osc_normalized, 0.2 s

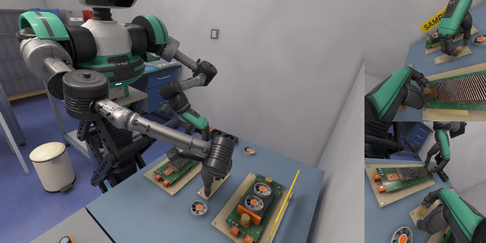R 541 -37 31, 0 0 -100, -51 86 0, 39, tips 15 20 124, 24 74 126, 6 74 125, -9 40 66, -21 39 59. L 403 84 55, 0 0 -100, -91 -41 0, 12, tips 16 -33 124, 24 -59 125, 7 -60 125, -10 -43 56, -22 -41 51. Base. Camera 753 -405 471, -57 67 -47, 76 66 1

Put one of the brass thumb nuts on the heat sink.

[0.000, 0.002, -0.007, 0.000, 0.000, 0.000, 0.25, -0.002, -0.048, 0.008, 0.003, 0.014, 0.002, 0.000, 0.011, 0.006, -0.006, 0.000, -0.001, 0.003, 0.000, 0.007, 0.001, 0.001, -0.010, 0.000, 0.000, 0.000, 1.00, 0.000, 0.000, 0.000, 0.000, 0.000, 0.000, 0.000, 0.000, 0.000, 0.000, 0.000, 0.000, 0.000, 0.000, 0.000, 0.000, 0.000, 0.000]
